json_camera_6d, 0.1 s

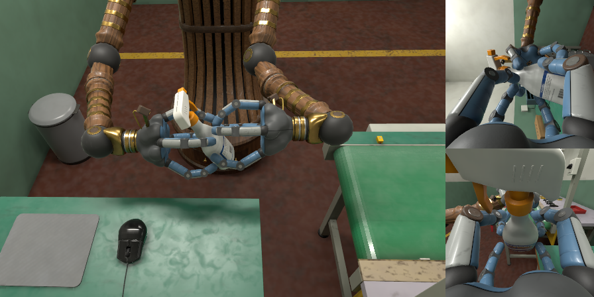R -33 -23 820, 100 -2 -2, 3 99 13, 101, tips 0 -51 179, 49 0 179, 0 70 179, -70 0 179. L -14 -45 791, -100 1 6, 6 -11 99, 60, tips 0 63 178, 15 2 172, -1 -17 172, -66 0 178. Camera 801, -3 -62 -78
{"right": {"position": [-0.033, -0.023, 0.820], "rotation": [-0.017, 0.126, -0.992, 0.025, 0.992, 0.125], "gripper": 0.101, "thumb": [0.000, -0.051, 0.179], "index": [0.049, 0.000, 0.179], "middle": [0.000, 0.070, 0.179], "ring": [-0.070, 0.000, 0.179]}, "left": {"position": [-0.014, -0.045, 0.791], "rotation": [-0.015, -0.993, -0.114, 0.056, -0.114, 0.992], "gripper": 0.060, "thumb": [0.000, 0.063, 0.178], "index": [0.015, 0.002, 0.172], "middle": [-0.001, -0.017, 0.172], "ring": [-0.066, 0.000, 0.178]}}

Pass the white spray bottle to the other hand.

{"right": {"position": [-0.033, -0.023, 0.820], "rotation": [-0.017, 0.126, -0.992, 0.025, 0.992, 0.126], "gripper": 0.096, "thumb": [0.000, -0.045, 0.179], "index": [0.043, 0.000, 0.179], "middle": [0.000, 0.070, 0.179], "ring": [-0.069, 0.000, 0.178]}, "left": {"position": [-0.014, -0.046, 0.790], "rotation": [-0.013, -0.994, -0.113, 0.054, -0.114, 0.992], "gripper": 0.042, "thumb": [-0.001, 0.049, 0.176], "index": [0.010, 0.000, 0.169], "middle": [0.000, -0.011, 0.169], "ring": [-0.046, 0.008, 0.174]}}
